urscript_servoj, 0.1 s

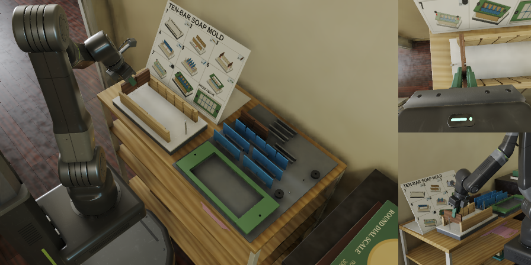R joints -53 17 114 -28 37 -109, 392 239 834, 37 2 -93, 5 -100 0, 9. Torso joints 291. Base. Camera -101 -710 1824, 41 47 -78, 75 -66 0
servoj([-0.9224, 0.3045, 1.9969, -0.4872, 0.6455, -1.9087])
rq_move(234)
set_torso([0.291])
set_base([0.000, 0.000, 0.0000])

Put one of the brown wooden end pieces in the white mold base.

servoj([-0.9201, 0.3352, 2.0192, -0.5237, 0.5983, -1.8670])
rq_move(254)
